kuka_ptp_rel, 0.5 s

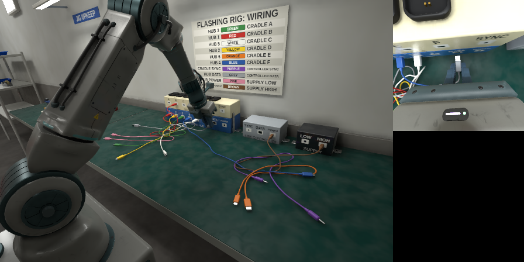R joints 10 38 29 98 -46 29 46, 678 99 44, 43 1 -90, 1 -100 0, 13. Torso joints 460. Base. Camera 22 -413 382, 68 61 -40, 64 -77 -9

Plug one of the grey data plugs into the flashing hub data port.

PTP_REL {A1 -0.53, A2 3.18, A3 0.04, A4 -5.38, A5 0.41, A6 2.01, A7 -2.09}
GRIP(0.0)
